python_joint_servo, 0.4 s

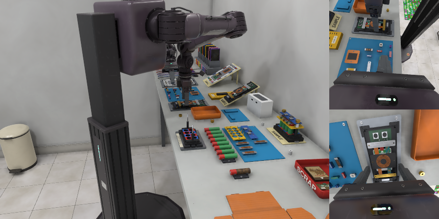R joints 88 10 -113 106 -68 -8 39, 348 3 887, 0 0 -100, -57 -82 0, 83. L joints 102 46 -135 90 -43 50 -165, 424 189 934, -38 -57 -73, -83 56 0, 0. Torso joints 796. Base. Camera -562 -950 1391, 58 72 -39, 77 -64 -3
right.servo_j([1.544, 0.182, -1.974, 1.846, -1.185, -0.135, 0.682])
right.gripper.move(0.083)
left.servo_j([1.778, 0.808, -2.362, 1.575, -0.750, 0.876, -2.886])
left.gripper.move(0.000)
torso.move(0.796)
base.move(0.000, 0.000, 0.000)

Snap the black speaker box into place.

right.servo_j([1.554, 0.186, -1.962, 1.856, -1.197, -0.124, 0.689])
